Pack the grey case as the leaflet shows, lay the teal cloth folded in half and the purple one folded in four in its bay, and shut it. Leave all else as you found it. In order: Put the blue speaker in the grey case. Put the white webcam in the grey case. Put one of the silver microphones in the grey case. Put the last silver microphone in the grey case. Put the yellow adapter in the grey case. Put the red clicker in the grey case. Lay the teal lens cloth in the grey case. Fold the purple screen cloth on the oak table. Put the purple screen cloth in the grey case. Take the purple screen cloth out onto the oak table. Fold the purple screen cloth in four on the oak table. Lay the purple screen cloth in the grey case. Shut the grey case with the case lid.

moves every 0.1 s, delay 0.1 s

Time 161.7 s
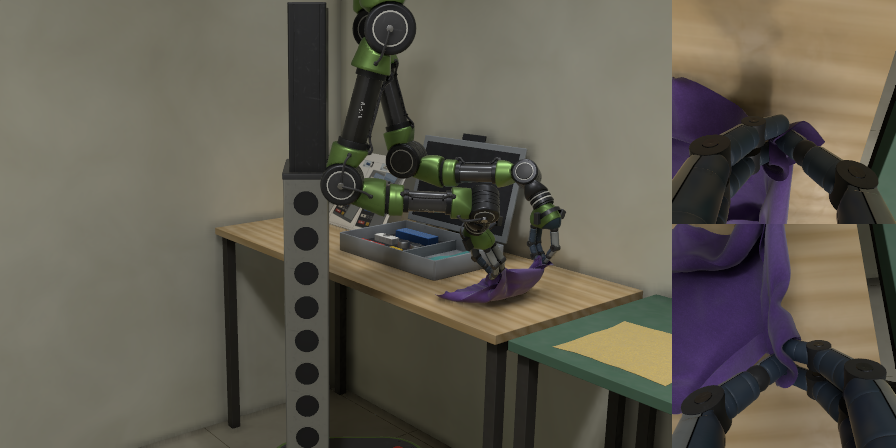C513 R603659766541589521558493419000t500495644i512507645m488506646e506594748 L644658796504600499559497420000t500502645i512495647m488492648e553594845

R515533481483503507500 L514533480495500487500
R514532484482503510500 L512533482495500486500
R512529486483503511500 L510530485495500486500
R510524489485502510500 L508525489496499488500
R506515493490501507500 L505516494497499491500
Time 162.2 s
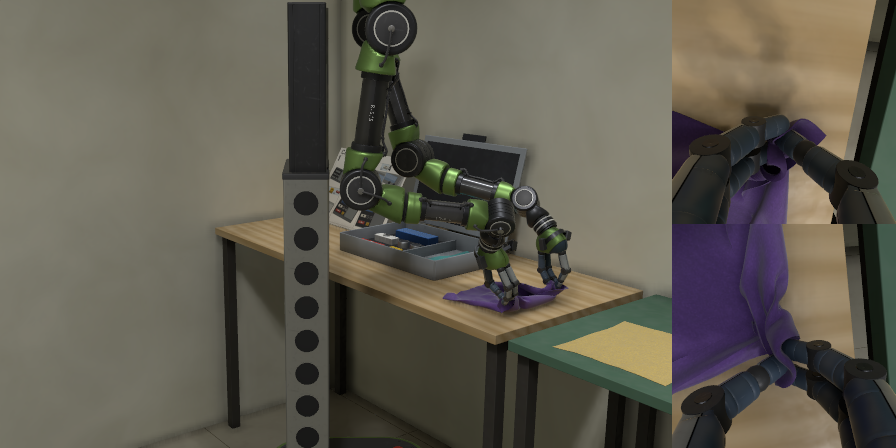C513 R609673758530595498556480420000t500495644i512507645m488506646e519596745 L650672788521598493557482420000t500502645i512495647m488492648e555593843

hold
hold
hold
hold
hold
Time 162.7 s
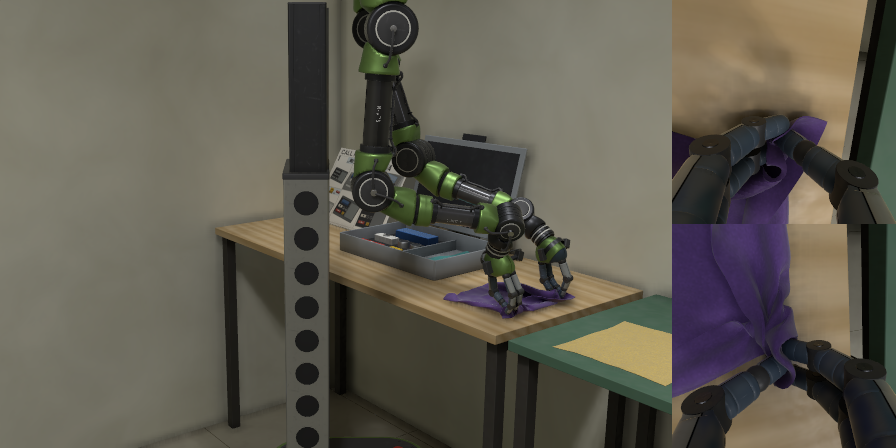C513 R610676756526596491557478421000t500495644i512507645m488506646e522597745 L651675787527596491557477421000t500502645i512495647m488492648e555593842

hold
hold
hold
L499499500
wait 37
R499499500t500519488i500486493m500482491 L499498500t500477485i500517490m500523488
R499498500t500504496i500499498m500497497 Lt500495494i500502496m500507494
R499497500t500485501i500514501m500514500 L499497500t500515499i500486499m500489498
R499495500t500479502i500519502m500520501 L499495501t500522501i500481501m500483499
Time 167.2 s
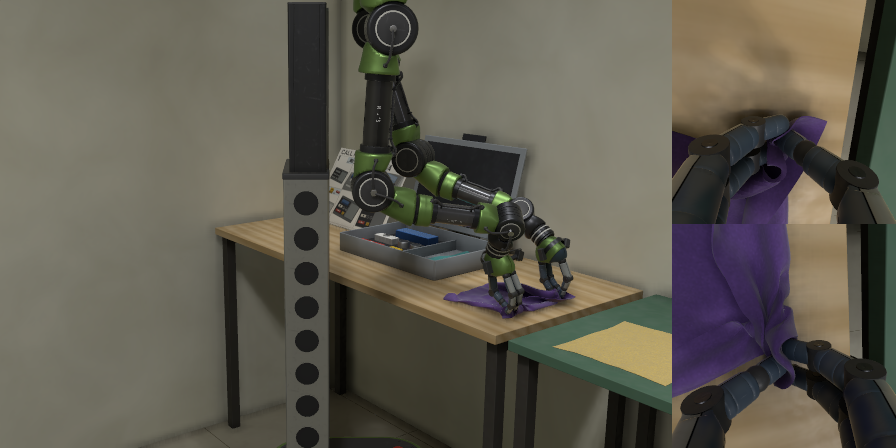C513 R610675756526596491557478421000t500494643i512507645m488507646e521597745 L651675787527596491557477421000t500503644i512494645m488491647e555593842

R499487500t500476503i500519502m500521501 L499486501t500527502i500477502m500480500
R499477501t500487501i500510501m500512500 L499477501t500516501i500487501m500488500
R497465504500501501500t500496500m500504500 L497466504500500501500t500506500i500495500m500496500
R495458508t500501500 L495459508
R490457514501500503500m500499500 L492457514501500503500t500499500
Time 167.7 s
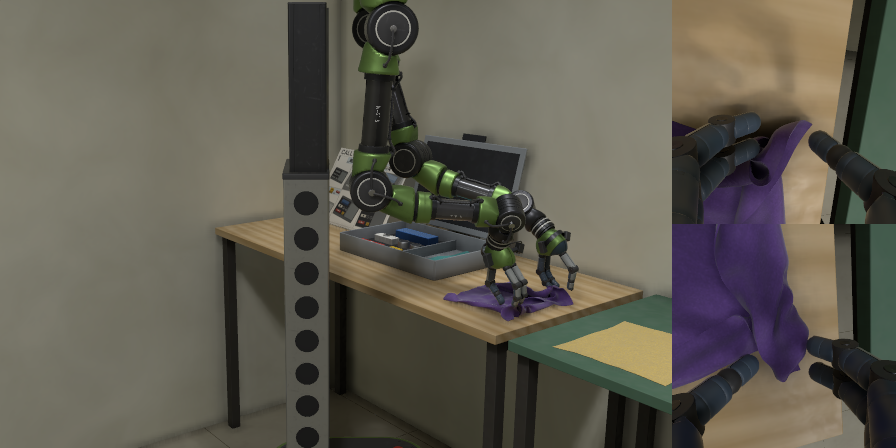C513 R610667757526596491556478421038t500472645i512526647m488527647e519597745 L651667787526596491557477421037t500528645i512473647m488474646e551594845

R486461521502500504500 L488460521502501504500
R480467531502500507500 L483467532503501507500
R475474541503501509500 L477474542503501509500
R469481550504501510500 L473480551504501510500
R464487556504501511500 L469486557504501511500
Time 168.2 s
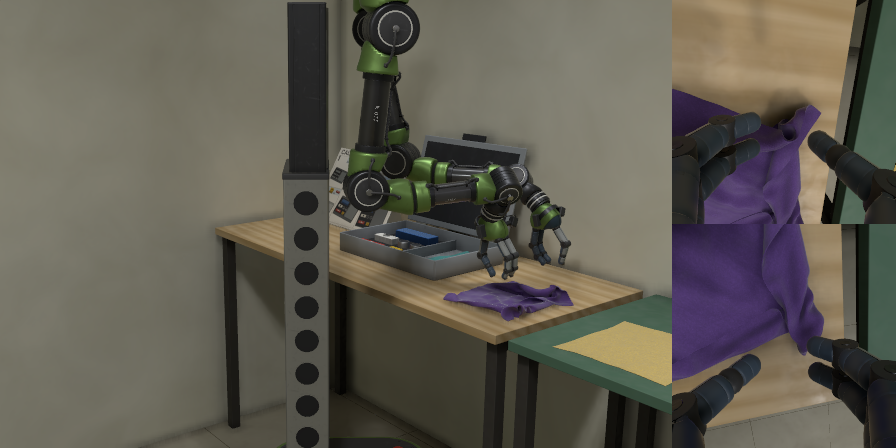C513 R603653768518598494557484420036t500473646i512526647m488526647e517596743 L645653799519598494557484420036t500528645i512474646m488474646e544596850

R462490557505501512500 L468490559504501512500
R464492555505501512500 L469492557504501512500
R470493546504500510500 L474494547504501510500
R478495535503500508500 L480495535503500508500
R486497520 L488497520502500505500
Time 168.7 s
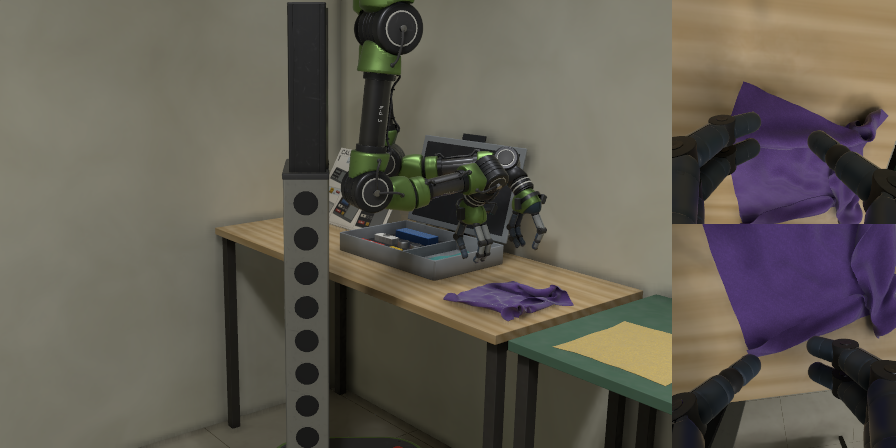C513 R589649790503600498558497418036t500473646i512526647m488526646e519596740 L633649821504600498558496418036t500527645i512474646m488474646e536597855

R493499510 L494499510
hold
hold
hold
hold
R502510500500498500500 L497510498500503500500
